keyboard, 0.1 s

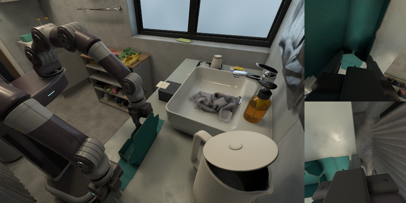R -164 545 169, 10 99 -10, -46 -4 -89, 0. L -70 511 435, 13 98 -11, -90 17 41, 73. Base. Camera 559, -5 64 76, 100 7 0

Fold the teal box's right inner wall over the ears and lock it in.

R> d3 w4 L> x1
